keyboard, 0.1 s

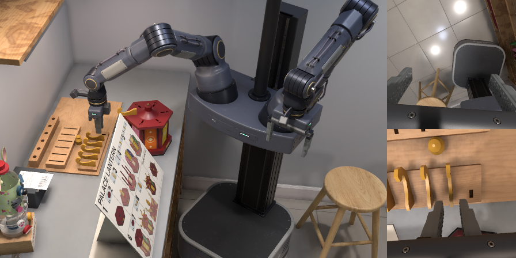R -301 1211 1523, 0 100 0, 7 0 100, 22. L 334 983 1189, 0 100 0, -82 0 58, 110. Base. Camera 1292, 3 62 79, 100 -5 0

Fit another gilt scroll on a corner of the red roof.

R> f8
